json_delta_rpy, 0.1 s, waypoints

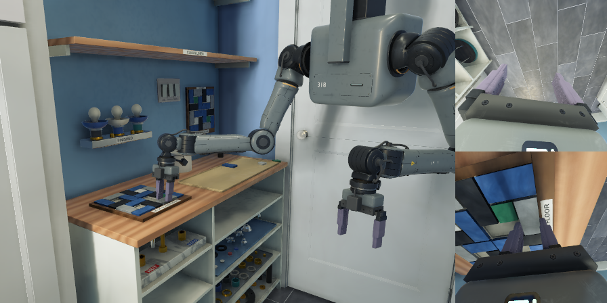R 529 -435 33, 14 6 -99, -38 92 0, 36. L 268 218 55, 9 5 -99, 2 100 5, 94. Base. Camera 1032 674 465, -57 -79 -21, -81 59 0

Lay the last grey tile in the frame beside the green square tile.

{"right": {"position": {"x": -0.3, "y": -0.1, "z": -1.8}, "grip": 0.01}, "left": {"position": {"x": 0.6, "y": -0.4, "z": -0.7}}, "base": {"forward": 0.6, "left": 0.3, "turn_left": 0.0}}
